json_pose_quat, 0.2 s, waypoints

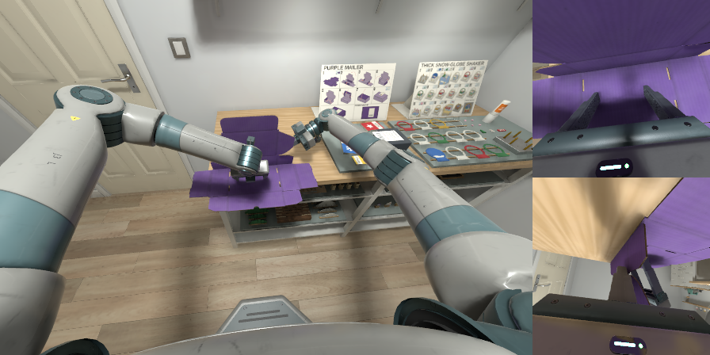R 716 -103 875, -16 87 -47, -98 -19 0, 0. L 636 7 819, 51 1 -86, 1 -100 0, 103. Base. Head -6 49. Camera 129 -9 1389, 66 -6 -75, -10 -100 0
{"right": {"position": [0.716, -0.103, 0.875], "rotation": [0.330, -0.661, 0.546, 0.396], "gripper": 0.000}, "left": {"position": [0.636, 0.007, 0.819], "rotation": [0.001, -0.964, -0.006, -0.265], "gripper": 0.103}, "base": [0.000, 0.000, 0.000], "head": [-0.098, 0.851]}

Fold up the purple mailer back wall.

{"right": {"position": [0.698, -0.095, 0.853], "rotation": [0.325, -0.662, 0.544, 0.401]}, "left": {"position": [0.638, 0.010, 0.803], "rotation": [0.000, -0.966, -0.002, -0.259], "gripper": 0.104}, "head": [-0.095, 0.850]}
